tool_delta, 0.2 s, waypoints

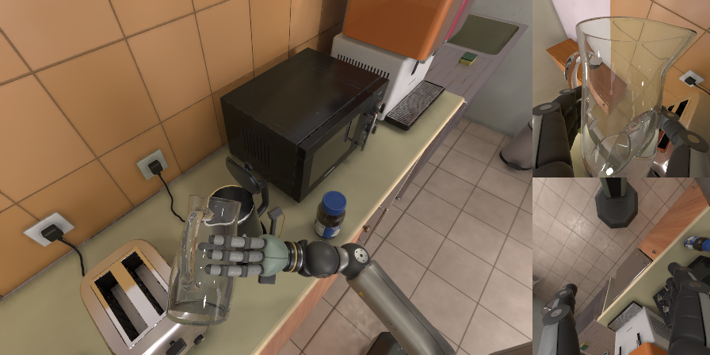R 611 256 375, 0 100 0, -100 0 1, 126, tips 0 -75 145, 23 74 147, 0 74 147, -23 74 147. L -112 463 204, -92 -39 -8, -38 79 48, 99, tips 0 58 145, 23 -56 148, 0 -58 148, -23 -60 148. Camera 1675, -2 78 63, 100 2 0

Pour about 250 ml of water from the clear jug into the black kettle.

R499498500500500500500 L492510514501504506485t500466498i500516501m500516501r500516502
